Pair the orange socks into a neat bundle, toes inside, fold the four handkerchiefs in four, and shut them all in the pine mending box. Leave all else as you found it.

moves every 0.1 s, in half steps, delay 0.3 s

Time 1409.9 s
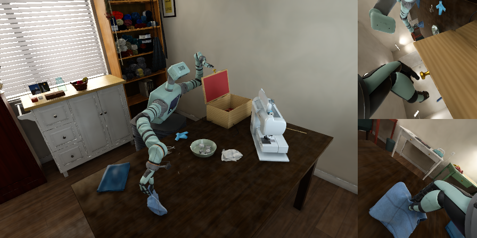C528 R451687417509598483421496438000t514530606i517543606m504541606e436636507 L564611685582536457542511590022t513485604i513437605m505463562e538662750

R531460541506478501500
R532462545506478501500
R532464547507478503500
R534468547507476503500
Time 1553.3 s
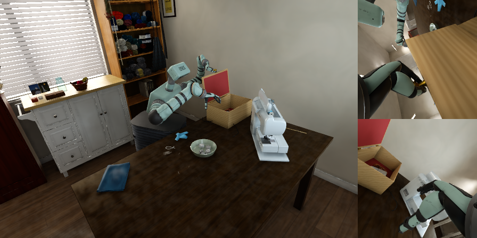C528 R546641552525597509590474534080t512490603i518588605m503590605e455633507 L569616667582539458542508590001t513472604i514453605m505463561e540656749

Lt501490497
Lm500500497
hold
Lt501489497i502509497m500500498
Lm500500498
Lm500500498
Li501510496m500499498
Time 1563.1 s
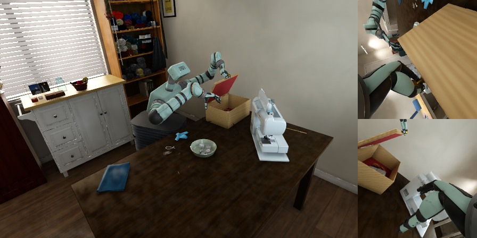C528 R546641552524597509590474534080t512490603i518588605m503590605e455633507 L593623638575563480541479588000t513467603i514457603m505462553e563637718

L520524469511504504500
L520524471511502504500
L517526473511502506500t497491497
L517528473511504506500
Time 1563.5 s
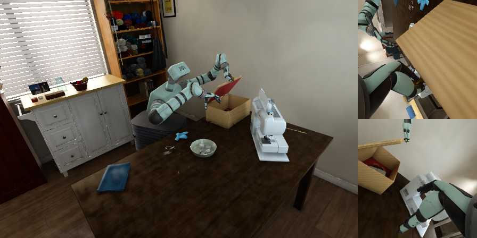C528 R546641552524597509590474534080t512490603i518588605m503590605e455633507 L599628632571569485545473585000t513467603i514457604m505462553e566637710

L517528475511504506500
L517530477511504506500
L515532476511504506500t499491497i501506498
L514534478511504506500i501506497
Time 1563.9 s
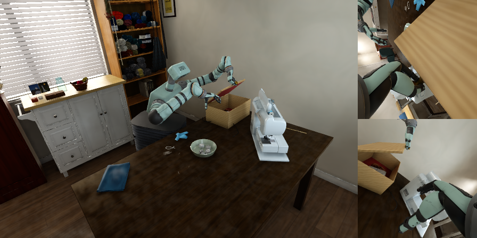C528 R546641552524597509590474534080t512490603i518588605m503590605e455633507 L604635626567573490548467582000t513467603i514457604m505462553e568638702

L512536480511504506500
L512536482511504506500i501507497
L512538482511506506500
L509538483511506508500t501491497
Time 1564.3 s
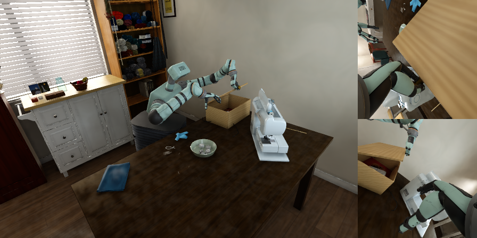C528 R546641552524597509590474534080t512490603i518588605m503590605e455633507 L609644621563577495552463577000t513467603i514458603m505462553e570639695

L507538487509504508500
L506538489509504506500
L506538489509504506500t500502501i499495502m500501510
L503536493509504508500t500498499i500499500m500501509
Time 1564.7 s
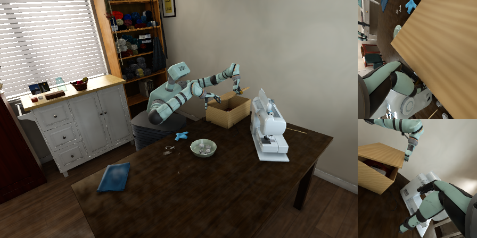C528 R546641552525597509590474534080t512490603i518588605m503590605e455633507 L612653618559581499557460572000t513467603i514458603m505462553e570642689

L501534494507504507500t500493498i501505498m500501504
L501530496507504505500t501490496i502509496m500500497
L500526498505504505500i501507497m500500497
L498522500503502505500t501490497m500500497
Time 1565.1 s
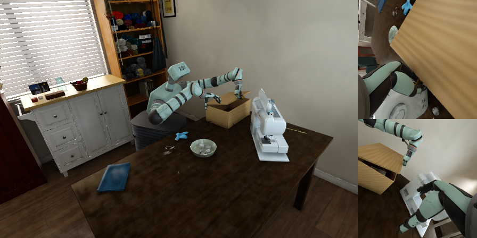C528 R546641552525597509590474534080t512490603i518588605m503590605e455633507 L614662616555584503561458567000t513468604i514456604m505463560e571644684

L496516499504502503500t500491497m500500497
L496508501
Lm500500498
Lm500499498
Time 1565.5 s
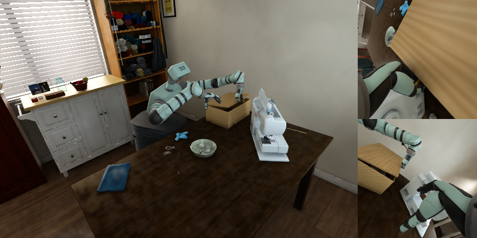C528 R546641552524597509590474534080t512490603i518588605m503590605e455633507 L615668615551586506563458565000t514467604i514458603m505463557e571646681

hold
hold
L495498503502500502500
L497500504505500505500
L498504502505500505500
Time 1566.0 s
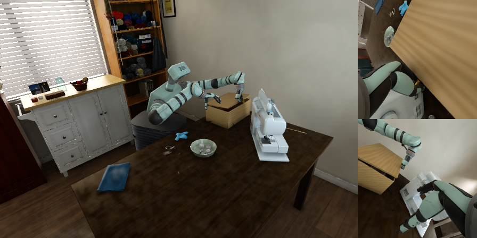C528 R546641552525597509590474534080t512490603i518588605m503590605e455633507 L615669615551586506564457564000t514467604i514458603m505462554e571647680

L498506502505498505500
L498506502505498505500m500500499
L496506501505498505500
L496506501505500505500
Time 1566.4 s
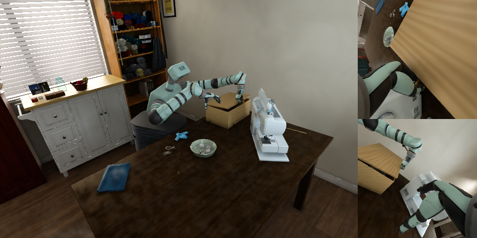C528 R546641552525596509590474534080t512490603i518588605m503590605e455633507 L615670615548587510565457563000t513467603i514457604m505462553e570646678

L496504501504500503500t501491497
L495504503504500503500
L495502503
L496502501502500502500
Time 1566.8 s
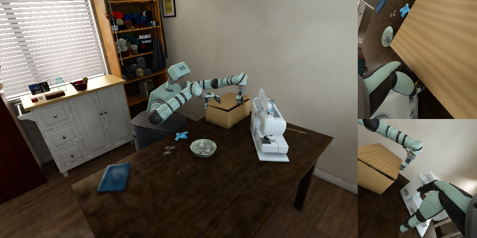C528 R546641552525597509590474534080t512490603i518588605m503590605e455633507 L615672615544589514566457562000t513467603i514457604m505462553e570645675

L496502501
hold
L495498503
hold
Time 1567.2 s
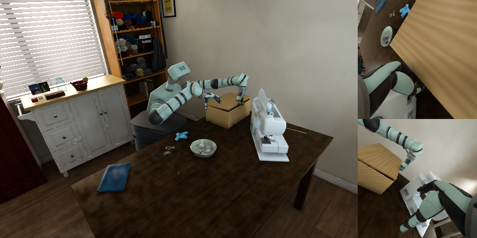C528 R546641552525597509590474534080t512490603i518588605m503590605e455633507 L615673615542589516566457562000t513467603i514457604m505462553e570645673

Li501507497
hold
L496500501502500502500
L496504501505498505500
L496506501505498505500
L496504501505500505500
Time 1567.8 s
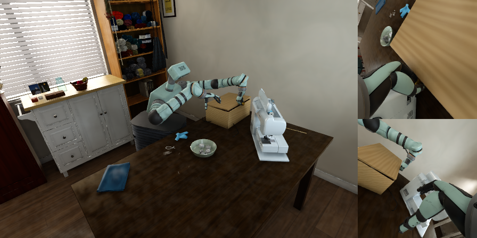C528 R546641552525597509590474534080t512490603i518588605m503590605e455633507 L615674615542589517566457561000t513466603i514457604m505462553e570646673

L495504503505500505500
L495504503505498505500
L496504501
L496502501502500502500
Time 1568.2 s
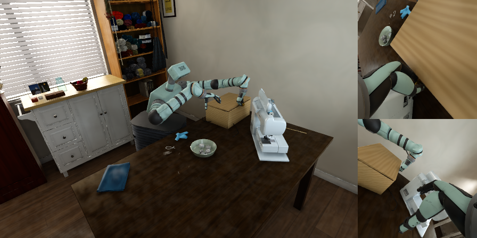C528 R546641552525597509590474534080t512490603i518588605m503590605e455633507 L615675615538590521567457560000t513466603i514457604m505462553e569645669

L495502503502500502500
L495502503502500500500
hold
hold
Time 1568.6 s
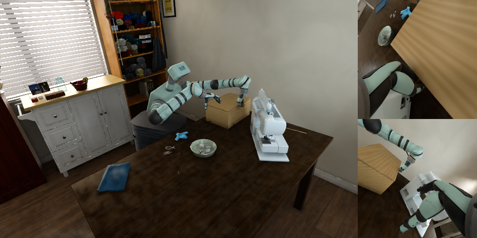C528 R546641552525597509590474534080t512490603i518588605m503590605e455633507 L615677615536590524568458560000t513466603i514457604m505462553e568645666

L495494503
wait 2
L495494503500500500500
L495498503t501493498i501505499m500500501
L495500503t500498499i500501500m500500502
L495500503t500503501i500496501m500500503
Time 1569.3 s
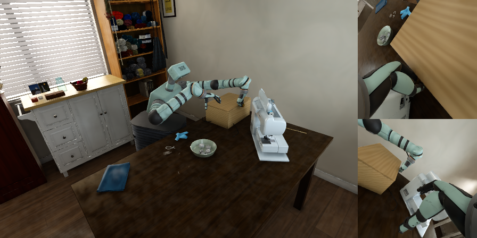C528 R546641552525597509590474534080t512490603i518588605m503590605e455633507 L615677615536590524568457559000t513466603i514458603m505462553e568645666

Lt500503500i499495500
Lt500504500i499495500
L497498504t500504500i499495500m500500502
Lt500506501i499494501
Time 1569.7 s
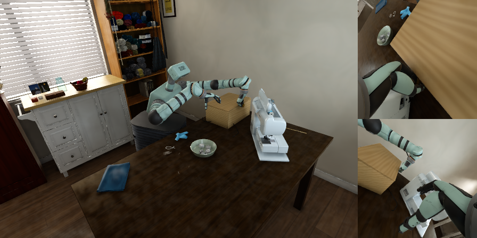C528 R546641552525596509590474534080t512490603i518588605m503590605e455633507 L615677615535590524568457559000t513467604i514456604m505462554e568645666

Lt500510501i499486501m500500503
Lt500515500i500479500m500502505
Lt500515500i500476499m500502506
Li501481499m500500506
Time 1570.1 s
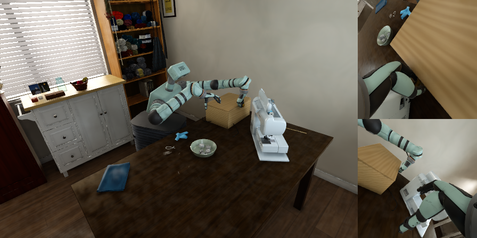C528 R546641552525596509590474534080t512490603i518588605m503590605e455633507 L615677615535590524568457559003t513472604i513451604m505462556e568645666

Li501488499m500499507
Lm499498508
L499504504500500500500i502498500m499499507
Li502501500m499498507
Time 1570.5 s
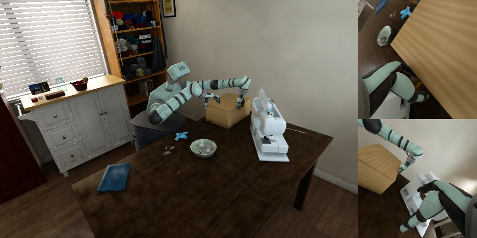C528 R546641552525596509590474534080t512490603i518588605m503590605e455633507 L615677615536590524568457559030t513488605i512426604m506465559e568645666

Li502503501
L500506502i502505501m500497507
Li502505501
Li501505501
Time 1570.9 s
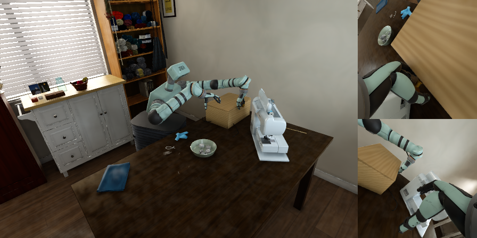C528 R546641552525596509590474534080t512490603i518588605m503590605e455633507 L615677615536590524568457560033t513490604i512424604m505465561e568645666

L502504502i501505501m499497507
Li501505501
Li501504500
L503506505i501503500
L503506505
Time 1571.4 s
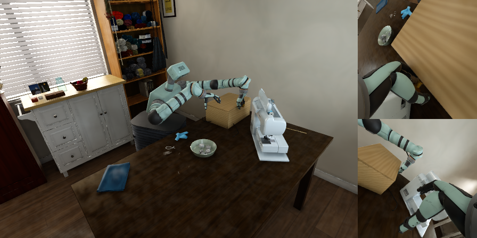C528 R546641552525596509590474534080t512490603i518588605m503590605e455633507 L615677614536590524568457560031t513490605i513429605m506464562e568645666

Li500501500
L504506503m500499505
hold
Lm500499504
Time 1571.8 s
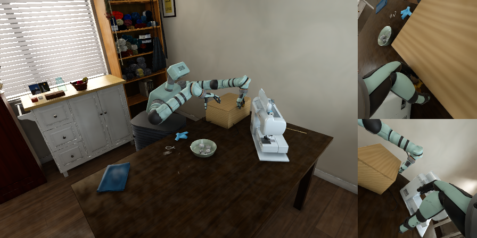C528 R546641552525596509590474534080t512490603i518588605m503590605e455633507 L615676614536590524568457560029t513490605i513433605m505463563e568645665

Li500499500
Lm500500504
hold
Lt500501500i500498500m500500503
L502494502t500507500i500492500
L498480498t500512500i500484500
L493468495t500517500i500482499
L485458493t500515499i500486498m500500498
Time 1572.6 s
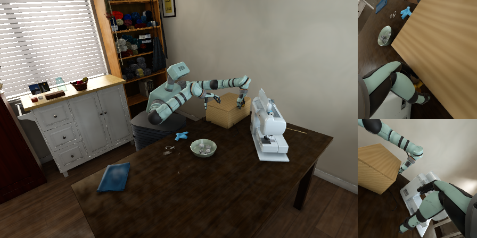C528 R546641552525596509590474534080t512490603i518588605m503590605e455633507 L615676614536590524568457559030t513490605i513432605m505463563e567644665

L479452492498500500500i500494498m500500497
L477450492
L479452494
L479452492m500500499
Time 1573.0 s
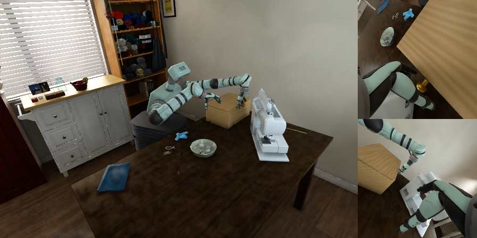C528 R547641551525597509590474534080t512490603i518588605m503590605e455633507 L614671612535590524568457559056t513507604i513412604m505463566e566640662

L475452493495500495500i500497499
L472454499488500489500
L468454506486500489500
L468454510486500489500
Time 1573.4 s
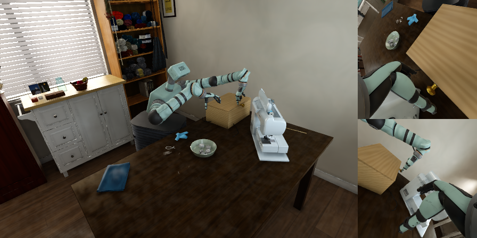C528 R546641552525596509590474534080t512490603i518588605m503590605e455633507 L610660609535591523568458560059t513510603i513414605m505463563e564634659

L465458512486500489500
L464460516486500489500
L466462520487500491500
L466466520489500492500
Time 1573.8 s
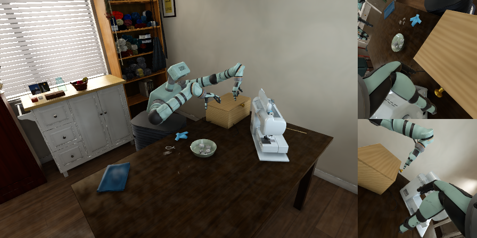C528 R546641552525596509590474534080t512490603i518588605m503590605e455633507 L604650609543589515564458564060t513510603i513412604m505463562e567633670

L468470520489500492500
L472474519491500494500
L481482513494500497500
hold
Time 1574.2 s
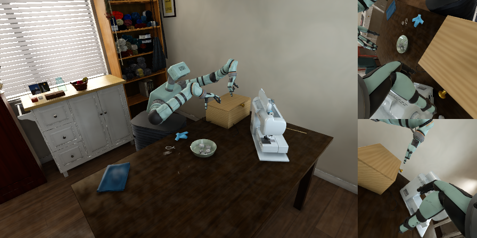C528 R546641552525596509590474534080t512490603i518588605m503590605e455633507 L597642612551586507561459568060t513510603i513412604m505463562e568632680

hold
hold
hold
L497498504
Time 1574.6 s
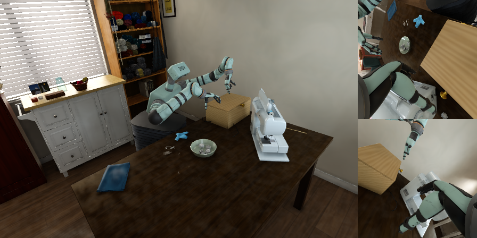C528 R546641552525596509590474534080t512490603i518588605m503590605e455633507 L593638614554584503559460570060t513510603i513412604m505463562e568631685

L499498504
hold
hold
hold
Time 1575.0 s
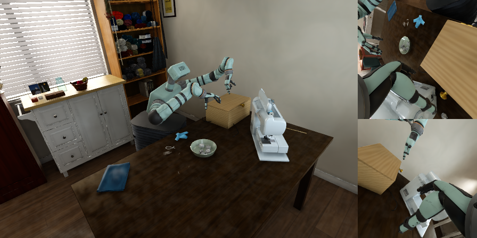C528 R546641552525596509590474534080t512490603i518588605m503590605e455633507 L593639614553585503560460569060t513510603i513412604m505463562e568631685

hold
hold
hold
hold
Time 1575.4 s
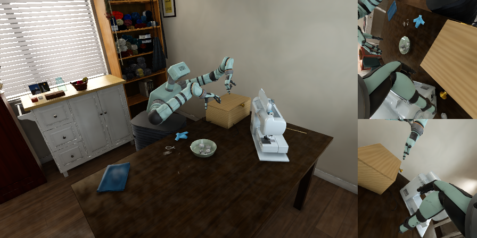C528 R546641552525596509590474534080t512490603i518588605m503590605e455633507 L593639614553585503560460570060t513510603i513412604m505463562e568631685

hold
hold
hold
hold
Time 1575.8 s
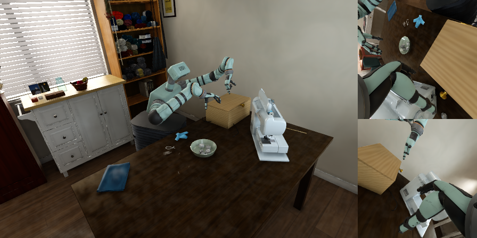C528 R546641552525596509590474534080t512490603i518588605m503590605e455633507 L593639614553585503560460569060t513510603i513412604m505463562e568631685

hold
hold
hold
hold
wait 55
done
